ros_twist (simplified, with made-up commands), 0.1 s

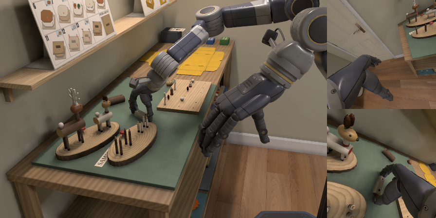R 614 -115 33, 1 -1 -100, 69 -73 1, 73, tips 15 3 125, 24 91 125, 6 91 125, -10 40 66, -21 39 60. L 374 381 233, 0 0 -100, -99 -17 0, 96, tips 15 12 123, 21 -106 124, 4 -106 125, -13 -107 122, -28 -104 102. Base. Camera 475 897 565, 5 -89 -45, -100 -4 -3

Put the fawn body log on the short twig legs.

right_twist: {linear: {x: -0.002, y: 0.002, z: -0.007}, angular: {x: 0.00, y: 0.00, z: 0.00}}
right_gripper: {position: 0.073}
right_thumb: {thumb_x: 0.000, thumb_y: 0.000, thumb_z: 0.000}
right_index: {index_x: 0.000, index_y: 0.000, index_z: 0.000}
right_middle: {middle_x: 0.000, middle_y: 0.000, middle_z: 0.000}
right_ring: {ring_x: 0.000, ring_y: 0.000, ring_z: 0.000}
right_little: {little_x: 0.000, little_y: 0.000, little_z: 0.000}
left_twist: {linear: {x: 0.000, y: 0.000, z: 0.000}, angular: {x: 0.00, y: 0.00, z: 0.00}}
left_gripper: {position: 0.096}
left_thumb: {thumb_x: 0.000, thumb_y: 0.000, thumb_z: 0.000}
left_index: {index_x: 0.000, index_y: 0.000, index_z: 0.000}
left_middle: {middle_x: 0.000, middle_y: 0.000, middle_z: 0.000}
left_ring: {ring_x: 0.000, ring_y: 0.000, ring_z: 0.000}
left_little: {little_x: 0.000, little_y: 0.000, little_z: 0.000}
cmd_vel: {linear: {x: 0.000, y: 0.000}, angular: {z: 0.00}}
